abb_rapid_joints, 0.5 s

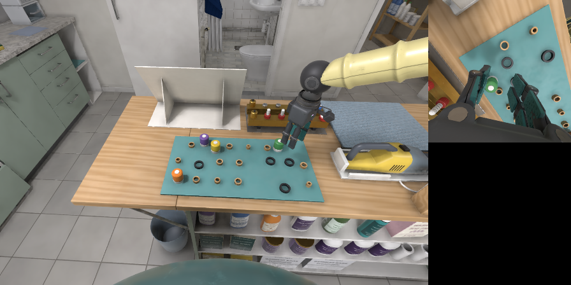R joints 140 48 29 119 -70 -59 8, 638 -303 114, 1 0 -100, -64 77 0, 47. Torso joints 653. Base. Camera 131 -4 623, 70 -3 -72, -4 -100 0
MoveAbsJ [139.6,47.6,29.0,118.9,-69.6,-59.0,8.4], vmax, fine, tool0;
g_MoveTo 47.2;
Set_torso [653.2];
Set_base [0.0,0.0,0.0];

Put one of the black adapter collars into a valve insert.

MoveAbsJ [139.6,49.2,26.6,122.5,-72.8,-57.1,9.3], vmax, fine, tool0;
